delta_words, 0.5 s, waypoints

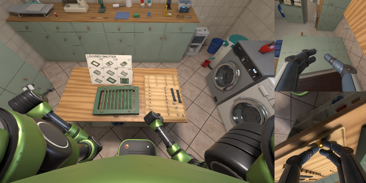R 149 907 266, -4 90 44, -92 -20 33, 4, tips 0 -12 144, 12 14 146, -12 4 144. L -582 509 304, -71 26 66, 16 96 -21, 20, tips 0 19 146, 12 -18 147, -12 -18 147. Base. Camera 931, 0 87 49, 100 0 0

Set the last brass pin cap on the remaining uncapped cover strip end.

R left 20 up 68 away 24 ccw 7 close 4t500501501i500493498m500501501 L right 0 tipaway 0 close 1t500500500i500500500m500500500 B500500500
